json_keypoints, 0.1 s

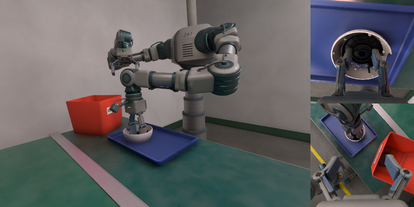R 437 -18 261, 28 49 -82, 87 -50 0, 96. L 479 135 27, 0 5 -100, 17 -98 -5, 44. Camera 768 681 264, -56 -80 -19, -81 58 -6
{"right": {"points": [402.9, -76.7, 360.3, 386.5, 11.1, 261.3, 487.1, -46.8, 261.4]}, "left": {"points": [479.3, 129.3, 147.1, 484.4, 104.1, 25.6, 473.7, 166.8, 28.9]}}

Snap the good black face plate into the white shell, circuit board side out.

{"right": {"points": [405.5, -76.5, 359.6, 388.9, 11.1, 260.5, 489.4, -46.7, 260.5]}, "left": {"points": [479.6, 133.0, 123.8, 482.2, 106.0, 3.6, 473.5, 161.0, 4.0]}}
